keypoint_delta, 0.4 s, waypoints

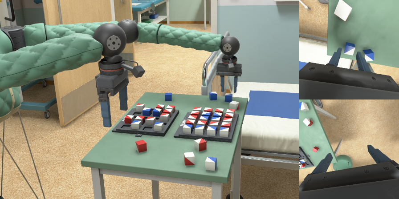R -116 426 1046, 0 100 0, -31 0 -95, 110. L 337 637 1801, 0 100 0, -95 0 32, 46. Camera 695, -2 35 94, 100 5 0

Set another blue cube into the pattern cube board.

R500500500500500500500499500 L500529500
